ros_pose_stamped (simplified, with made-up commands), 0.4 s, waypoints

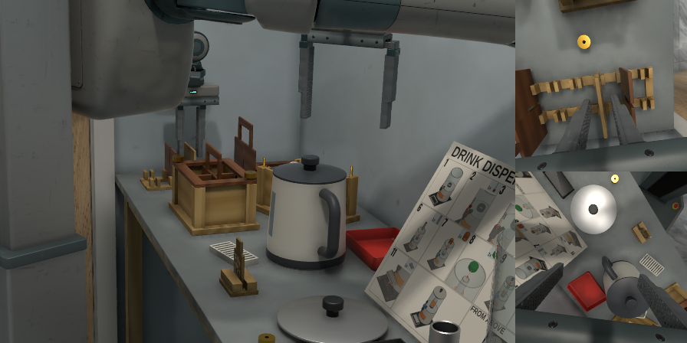R 406 -176 309, 0 0 -100, -35 94 0, 128. L 616 477 79, 0 0 -100, -91 42 0, 34. Base. Camera -662 -1063 597, 67 69 -27, 72 -69 3
right_pose: {position: {x: 0.4057, y: -0.1757, z: 0.3090}, orientation: {x: 0.176, y: -0.984, z: 0.000, w: 0.000}}
right_gripper: {position: 0.1280}
left_pose: {position: {x: 0.6161, y: 0.4767, z: 0.0789}, orientation: {x: 0.540, y: -0.841, z: 0.000, w: 0.002}}
left_gripper: {position: 0.0340}
base: {forward: 0.0000, left: 0.0000, turn_left: 0.000}

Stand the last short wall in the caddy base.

right_pose: {position: {x: 0.4055, y: -0.1757, z: 0.3091}, orientation: {x: 0.176, y: -0.984, z: -0.001, w: 0.000}}
left_pose: {position: {x: 0.6159, y: 0.4765, z: 0.0614}, orientation: {x: 0.541, y: -0.841, z: 0.000, w: 0.000}}
